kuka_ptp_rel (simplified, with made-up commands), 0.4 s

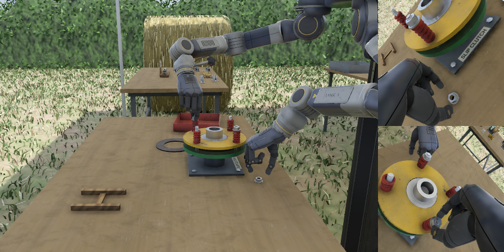R joints 30 77 -88 70 111 -72 -69, 503 -57 154, 0 0 -100, -23 97 0, 7, tips 15 31 124, 15 62 126, 6 43 74, -10 40 66, -22 39 60. L joints 75 58 -138 125 2 -58 64, 324 130 41, -1 0 -100, -94 34 1, 20, tips 15 -22 124, 15 -72 125, 6 -43 74, -10 -40 66, -22 -39 59. Torso joints 641. Base. Camera 552 992 424, -3 -96 -28, -100 3 -1

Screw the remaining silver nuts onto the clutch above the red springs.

R: PTP_REL {A1 8.57, A2 4.41, A3 -9.21, A4 18.34, A5 -16.56, A6 23.71, A7 46.86}
R: GRIP(0.0)
R: SET_thumb({thumb_x 0.9, thumb_y 6.3, thumb_z -1.6})
R: SET_index({index_x 1.3, index_y -6.3, index_z -2.3})
R: SET_middle({middle_x 0.0, middle_y -0.1, middle_z -3.0})
R: SET_ring({ring_x 0.0, ring_y 0.9, ring_z -2.1})
R: SET_little({little_x 0.2, little_y 0.2, little_z -1.3})
L: PTP_REL {A1 0.02, A2 0.01, A3 -0.02, A4 -0.18, A5 0.02, A6 0.20, A7 0.00}
L: GRIP(19.8)
